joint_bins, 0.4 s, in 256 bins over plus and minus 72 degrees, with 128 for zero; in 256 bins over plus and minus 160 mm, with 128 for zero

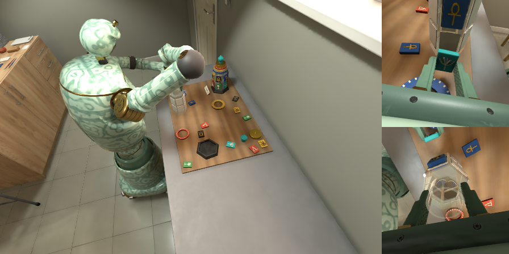R joints -39 147 65 129 -89 83 -2, 376 -120 169, -1 -1 -100, 89 -46 0, 51. L joints 64 34 -71 102 -80 61 -90, 413 -29 54, -30 -87 -40, -92 37 -10, 31. Torso joints 227. Base. Camera 45 -826 787, 30 55 -78, 80 -59 -11

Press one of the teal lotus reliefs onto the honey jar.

128 128 128 128 128 128 128 95 124 127 130 127 133 127 130 0 128 128 128 128
